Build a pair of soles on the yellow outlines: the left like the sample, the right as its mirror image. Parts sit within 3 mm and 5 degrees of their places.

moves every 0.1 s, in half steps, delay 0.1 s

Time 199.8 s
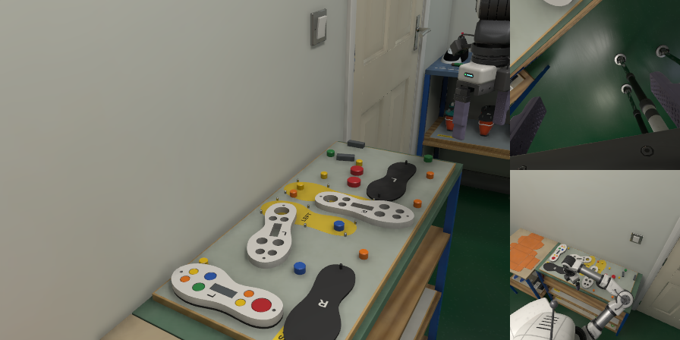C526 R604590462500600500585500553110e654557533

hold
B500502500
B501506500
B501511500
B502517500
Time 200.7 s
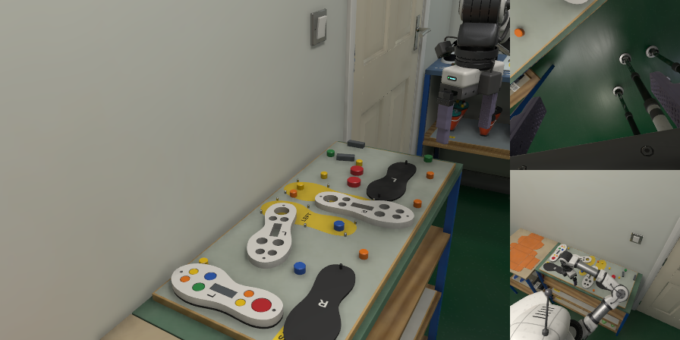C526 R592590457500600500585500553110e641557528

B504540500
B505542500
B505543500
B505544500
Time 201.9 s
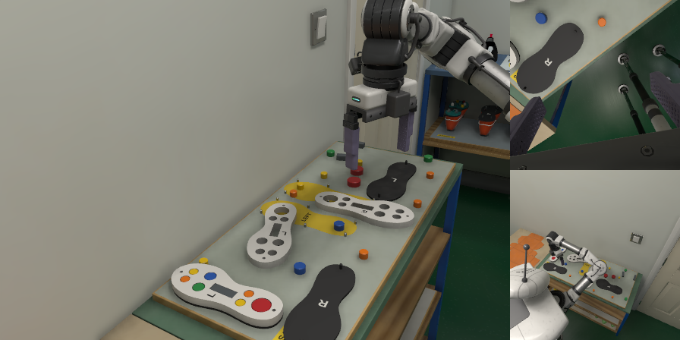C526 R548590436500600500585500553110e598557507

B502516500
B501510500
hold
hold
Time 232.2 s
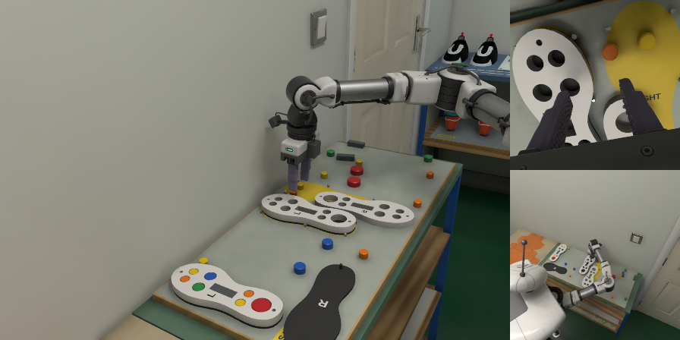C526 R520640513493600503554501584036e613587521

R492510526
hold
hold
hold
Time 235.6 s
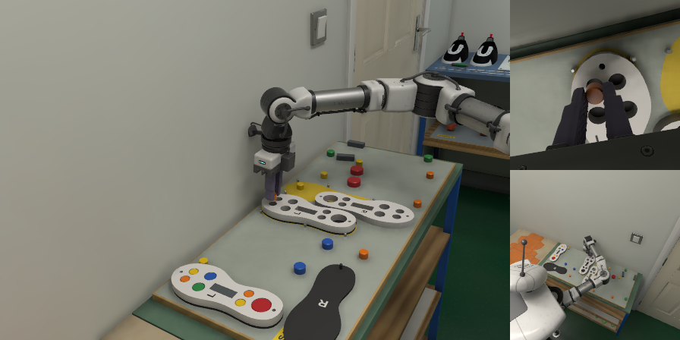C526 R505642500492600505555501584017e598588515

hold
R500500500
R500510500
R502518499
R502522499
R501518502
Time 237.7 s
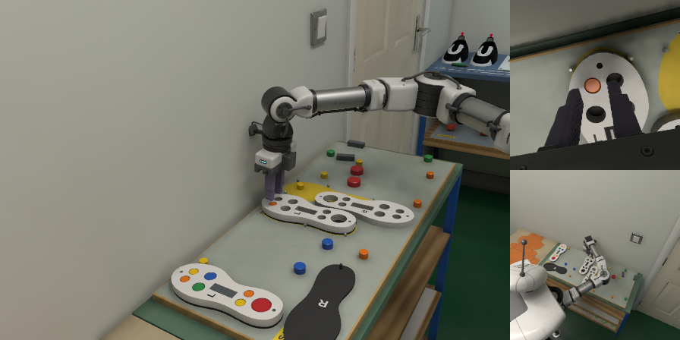C526 R507640503492600505555501584027e600587516

R553490576
R560500583
R558504584
R549508573e548514513
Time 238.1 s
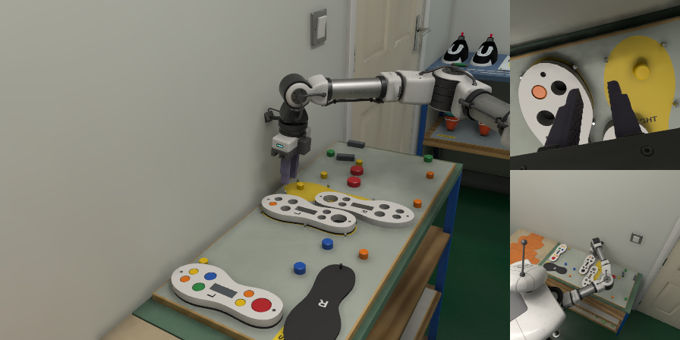C526 R518639520491600505555501584035e613587521

R538512554
R523512530
R510506513
hold
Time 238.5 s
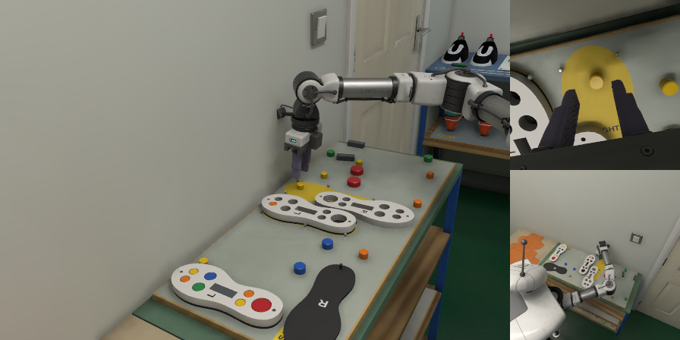C526 R524641527491600505555501584035e619589522

hold
R498514501
R498528501
R500536500
R500532500
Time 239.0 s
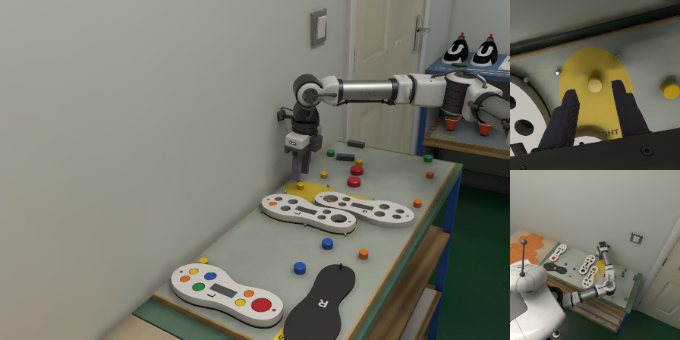C526 R523645527491600505555501584035e618591522

R500526500
R500522500
R500514500
hold
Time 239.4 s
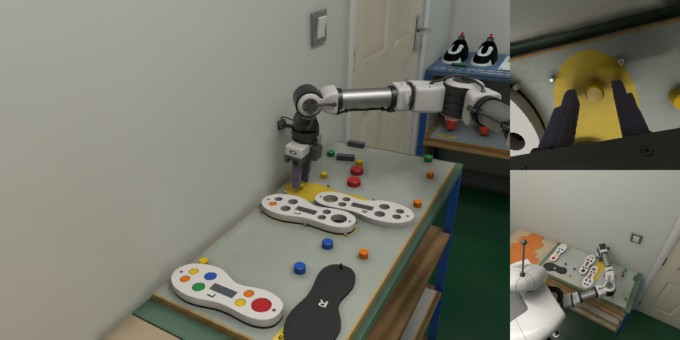C526 R523650527491600505555501584035e619593522

hold
R500500500499500498475
hold
hold
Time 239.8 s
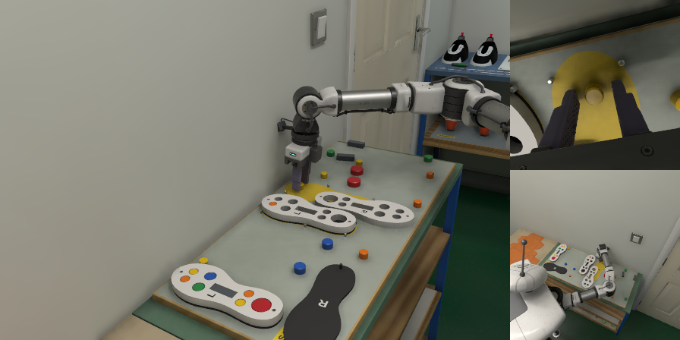C526 R523650527492600504555501584027e618593522

hold
hold
hold
R500490500
R500470500
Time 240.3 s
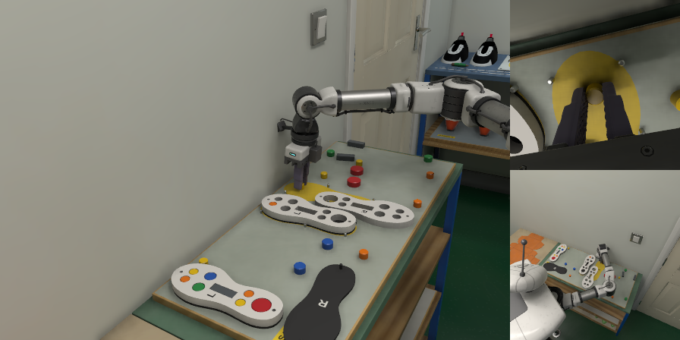C526 R523650527492600504555501584018e618593522

R499450498
R499436498
R485446479
R463470447
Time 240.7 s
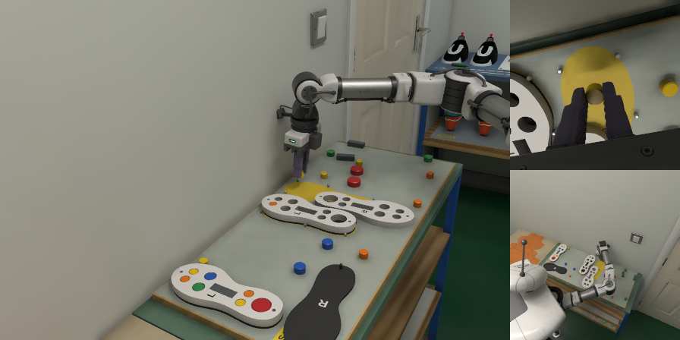C526 R522639526492600504555501584018e617587521

R446498423
R440516417
R446522427
R461522444
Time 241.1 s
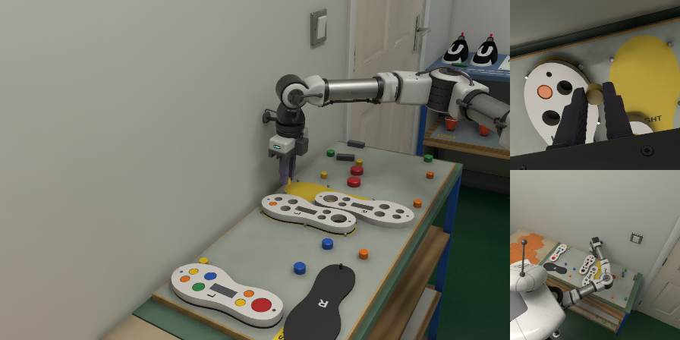C526 R511640510493600505555500584018e605587518

R478516467
hold
hold
hold
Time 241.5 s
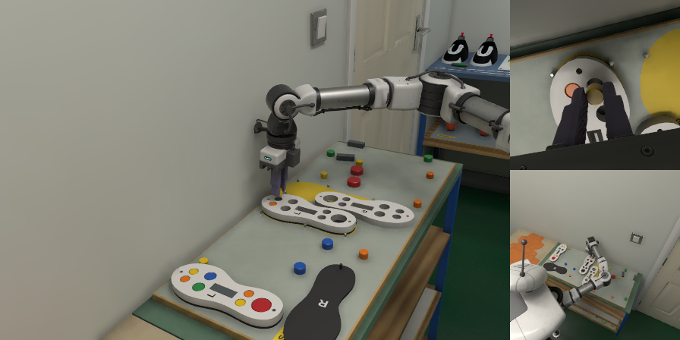C526 R508642506492600504555500584018e602588517

hold
R499510498501500502500
R499518498
R500522500
R499518503
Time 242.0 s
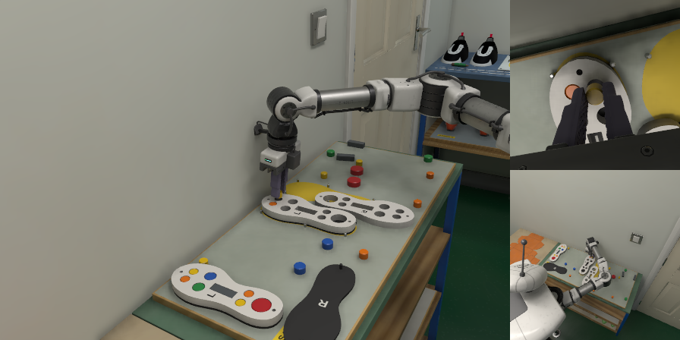C526 R508645506492600505555501584018e602589517

hold
R500504500
hold
hold
R500500500500500500510
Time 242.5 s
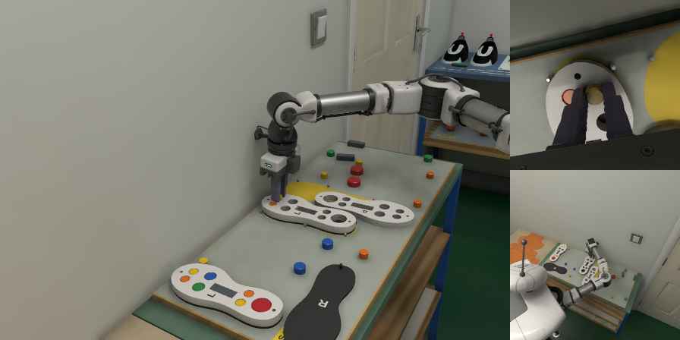C526 R508647506492600505555501584018e602590517

hold
hold
hold
R500496500
R500478500
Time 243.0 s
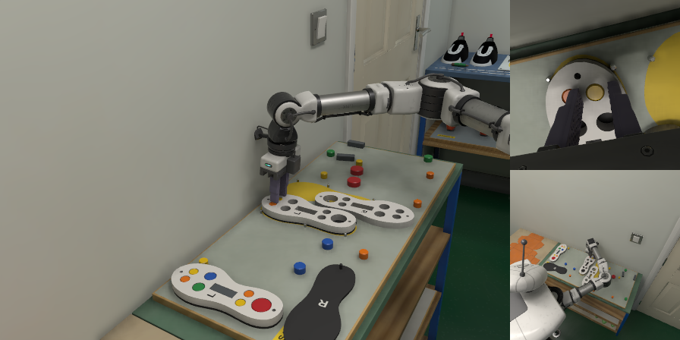C526 R508647506492600505555501584028e602590517

R506460499
R534460491499498498500
R567474480498498497540e555494518
R594488473495498496540
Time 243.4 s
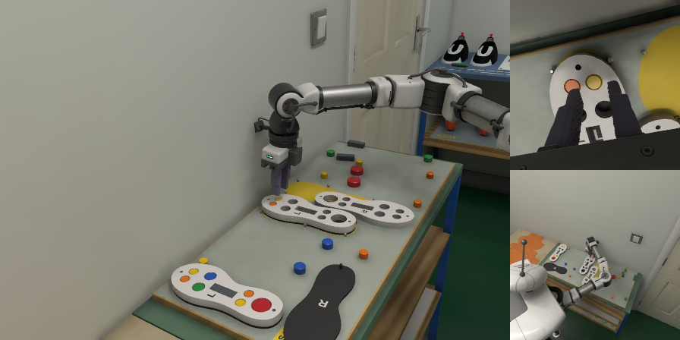C526 R513640505492600505554500584028e608587519

R608496470495498496540
R612500469497498495540
R614502468497498495540
R616502467496498493540
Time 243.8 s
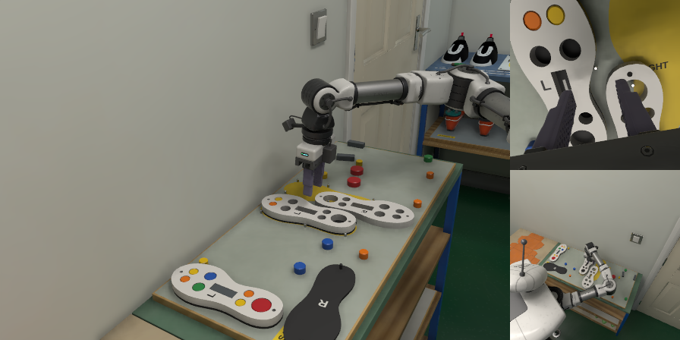C526 R534639499495600502553501585058e627587523

R616502467496498493540
R613502467496496493535
R608504470496496493500
R588510475
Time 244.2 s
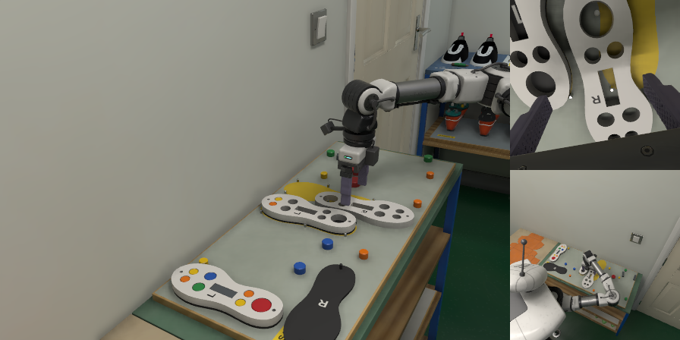C526 R558639492498600500551501586109e646587522

R560514483498500497500
R532512490
hold
hold
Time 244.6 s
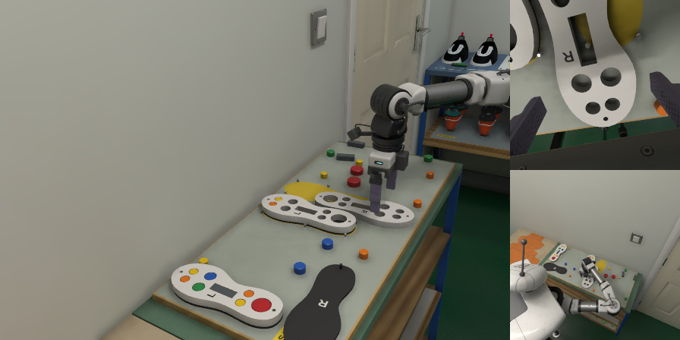C526 R569641489500600499551501586110e653588521

hold
R500516500
R501530502499500498500
R501534502
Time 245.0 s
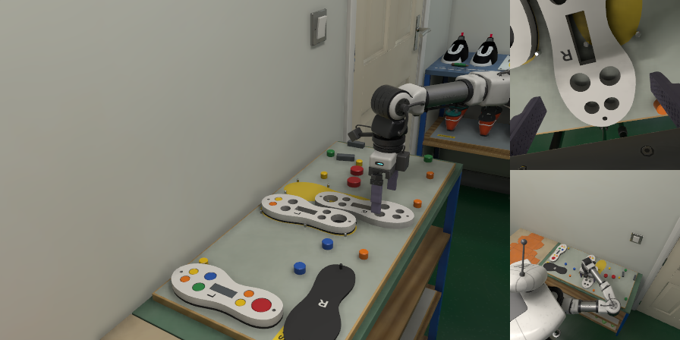C526 R569643489500600499551501586110e653590521

R500530500
R499528498e501524502
R500524500500500500477
R500514500
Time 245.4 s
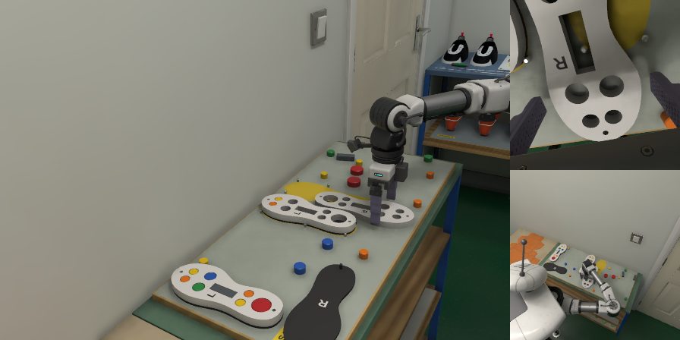C526 R569649489501600499551501586110e653594521

hold
hold
hold
hold
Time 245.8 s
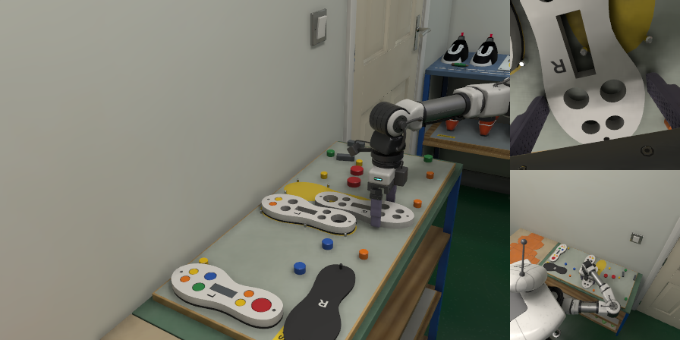C526 R569650489501600499551501586091e653594521

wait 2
R500496500500500500494
R500480500
R501458502
R503442505500502500500
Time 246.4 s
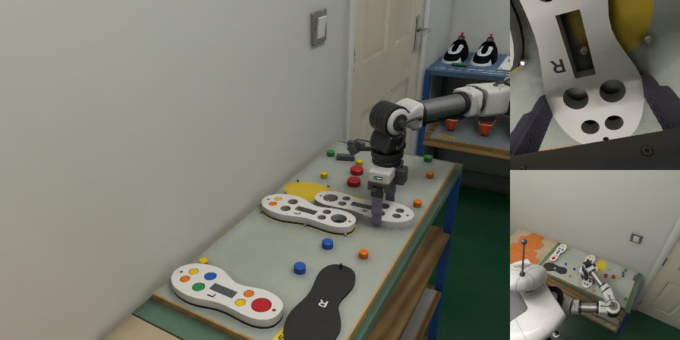C526 R569648489501600499551501586091e653592521

R509438515500510500500
R527460544500532500500
R546484575500554500500
R559498593500566500500
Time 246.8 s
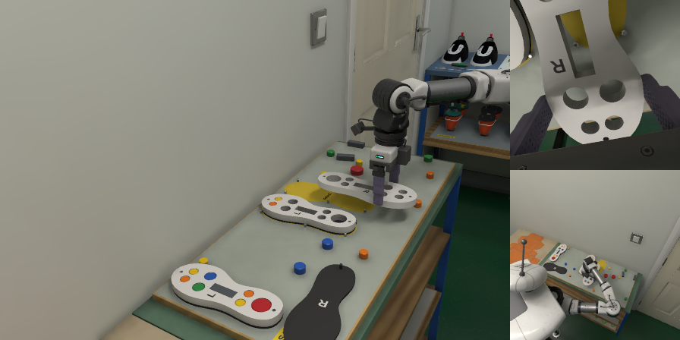C526 R573638495501600499563501577091e661587519

R562500598500570500500
R561502596500570500500
R559504593502568499500
R546520572502552499500
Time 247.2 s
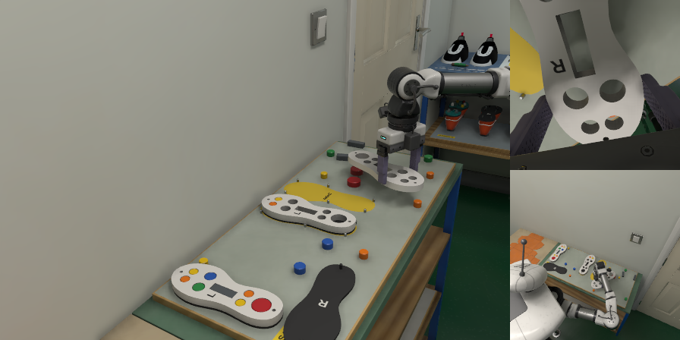C526 R585638515500600498593501537091e676587513

R531536547502534499500
R513548522500516500500
R504546507
R500538500
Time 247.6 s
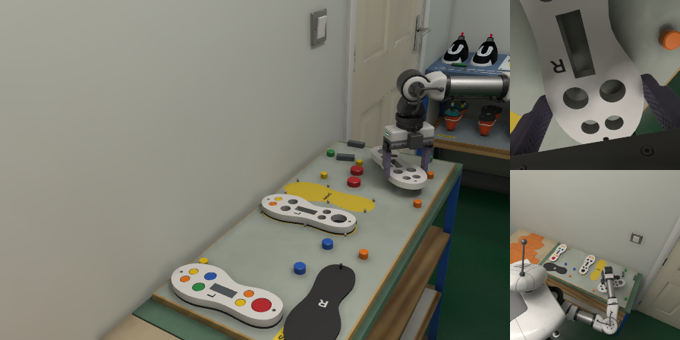C526 R590646524500600498599501516091e680591511

R499526498
R500512500
hold
hold
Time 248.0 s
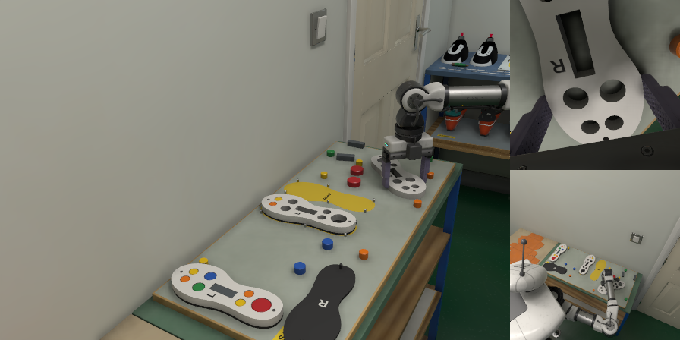C526 R590650524500600498599501517091e680593511

R500500500500500500511
hold
hold
hold
R499496498
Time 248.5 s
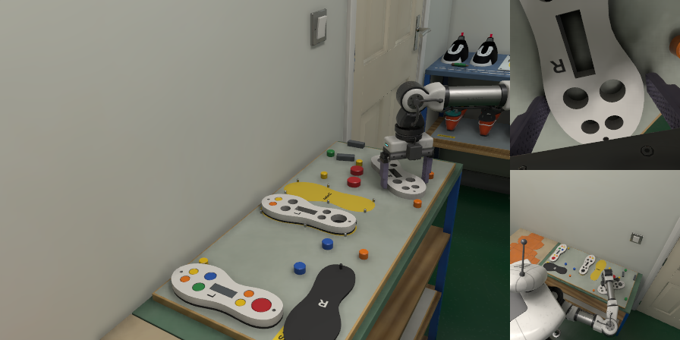C526 R590650524500600498599501517102e680593511

R499480498
R499460498
R493446488500502500500
R482446474500506500485e484478508
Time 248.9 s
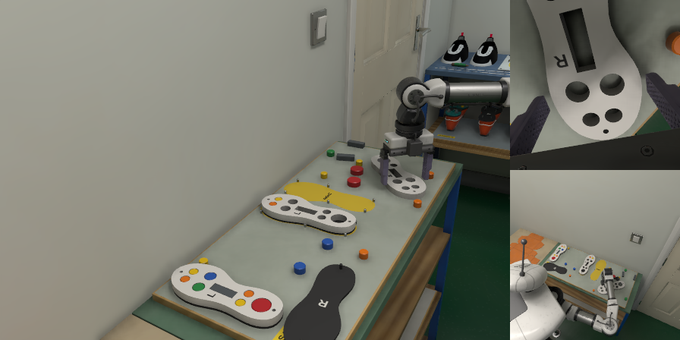C526 R590645523500600498599501516102e679589511

R464464445500510500500
R450486421502512499500
R441498407500514500500
R439502404500516500500
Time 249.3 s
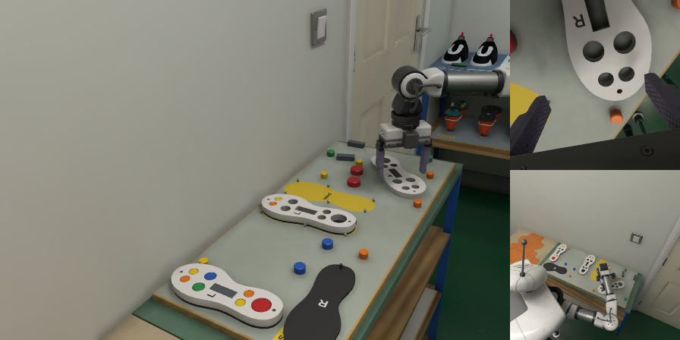C526 R582639511500600499600500509087e670586515

R439502404500516500500
R439500404500516500500
R439500404498516501500
R442500404498516501500
